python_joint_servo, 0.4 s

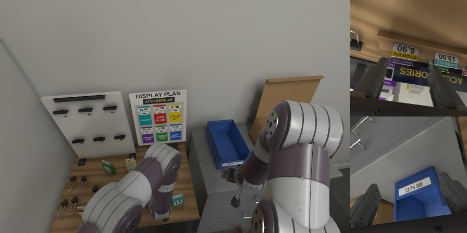R joints 24 1 44 129 0 -23 0, 338 -314 975, 43 -19 -89, 40 92 0, 94. L joints -42 63 21 110 48 -53 15, 410 53 814, 67 20 -72, -28 96 0, 66. Torso joints 771. Base. Camera 24 -14 1653, 73 -10 -68, -14 -99 0
right.servo_j([0.423, 0.022, 0.776, 2.257, -0.008, -0.398, 0.000])
right.gripper.move(0.094)
left.servo_j([-0.731, 1.108, 0.374, 1.912, 0.841, -0.922, 0.267])
left.gripper.move(0.066)
torso.move(0.771)
base.move(0.000, 0.000, 0.000)

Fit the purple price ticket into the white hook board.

right.servo_j([0.424, 0.021, 0.775, 2.258, -0.010, -0.398, 0.001])
left.servo_j([-0.739, 1.140, 0.401, 1.898, 0.784, -0.971, 0.287])
